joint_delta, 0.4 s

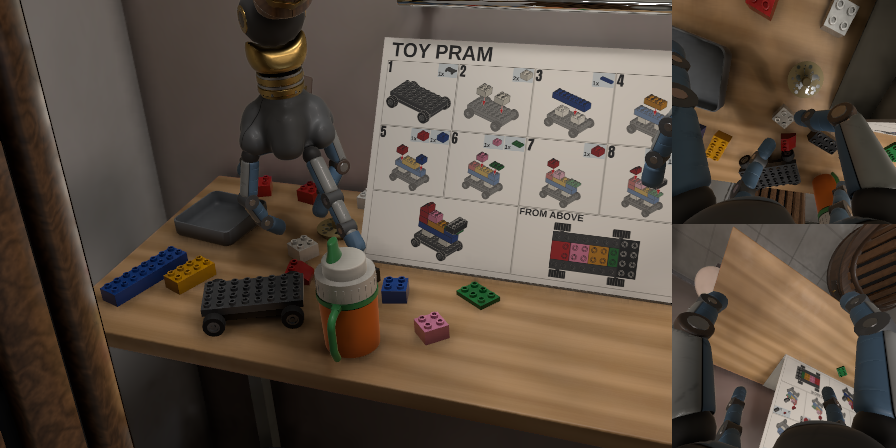R joints 70 37 -90 97 38 -95 -66, 603 -336 220, 0 0 -100, 0 100 0, 195, tips 0 -110 179, 109 0 179, 0 109 179, -109 0 179. L joints -43 62 130 83 -60 -51 101, 569 253 65, 0 0 -100, 95 -31 0, 45, tips 0 33 178, 146 0 157, 0 -32 177, -143 0 160. Torso joints 627. Base. Camera -314 -594 716, 66 58 -48, 62 -78 -10

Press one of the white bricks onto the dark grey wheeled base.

R499500501499501500500500 L507491501476498512518492t500499501i496500503m500499501r497500497 B500500500
